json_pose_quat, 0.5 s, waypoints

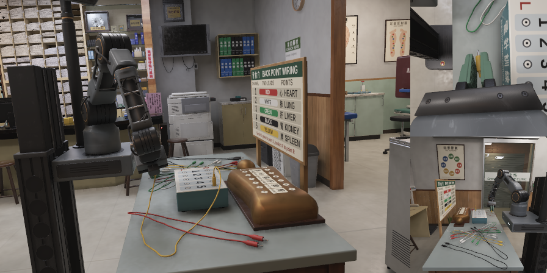R 264 -242 114, 3 75 -66, 98 10 16, 11. Base. Camera 323 -1284 390, 11 98 -16, 99 -12 -6
{"arm": {"position": [0.264, -0.242, 0.114], "rotation": [0.253, -0.586, -0.698, -0.325], "gripper": 0.011}, "base": [0.000, 0.000, 0.000]}

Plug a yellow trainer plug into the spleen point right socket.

{"arm": {"position": [0.378, -0.289, 0.192], "rotation": [0.044, -0.415, -0.879, -0.229], "gripper": 0.000}}
